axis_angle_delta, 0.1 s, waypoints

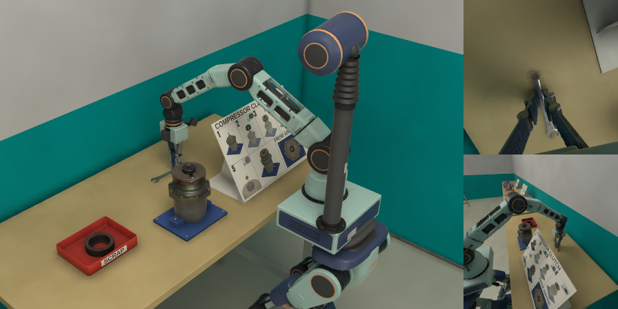R 635 81 22, -1 0 -100, -100 10 1, 14. Base. Camera -790 1428 1259, 55 -65 -52, -76 -65 1

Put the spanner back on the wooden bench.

position: -0.1 0.0 0.0; rotation: -0.14 0.06 0.99 0.6; gripper: 2.6
base: 0.0 0.0 0.0
